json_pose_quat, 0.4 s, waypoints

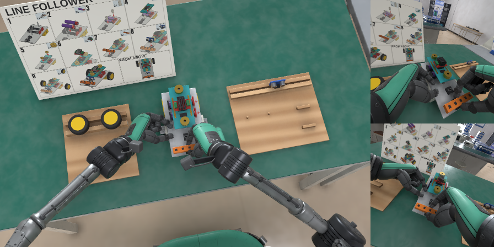R 434 -2 89, -1 35 -94, 100 -3 -2, 3, tips 16 33 124, 16 58 125, 6 45 63, -10 43 56, -22 41 51. L 492 47 77, -9 -75 -66, -99 12 0, 4, tips 16 -34 124, 15 -61 126, 6 -44 74, -10 -40 66, -21 -39 59. Base. Camera 171 58 1136, 30 -5 -95, -18 -98 0
{"right": {"position": [0.434, -0.002, 0.089], "rotation": [0.129, -0.707, -0.685, -0.121], "gripper": 0.003, "thumb": [0.016, 0.033, 0.124], "index": [0.016, 0.058, 0.125], "middle": [0.006, 0.045, 0.063], "ring": [-0.010, 0.043, 0.056], "little": [-0.022, 0.041, 0.051]}, "left": {"position": [0.492, 0.047, 0.077], "rotation": [0.308, 0.602, -0.683, 0.274], "gripper": 0.004, "thumb": [0.016, -0.034, 0.124], "index": [0.015, -0.061, 0.126], "middle": [0.006, -0.044, 0.074], "ring": [-0.010, -0.040, 0.066], "little": [-0.021, -0.039, 0.059]}, "base": [0.000, 0.000, 0.000]}

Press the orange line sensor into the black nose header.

{"right": {"position": [0.435, -0.003, 0.076], "rotation": [0.130, -0.708, -0.684, -0.116], "gripper": 0.000, "thumb": [0.019, 0.061, 0.113], "index": [0.021, 0.032, 0.113], "ring": [-0.011, 0.043, 0.055], "little": [-0.021, 0.041, 0.051]}, "left": {"position": [0.492, 0.047, 0.068], "rotation": [0.307, 0.604, -0.684, 0.269], "gripper": 0.007, "thumb": [0.008, -0.030, 0.125], "index": [0.014, -0.061, 0.125], "ring": [-0.010, -0.040, 0.067]}}
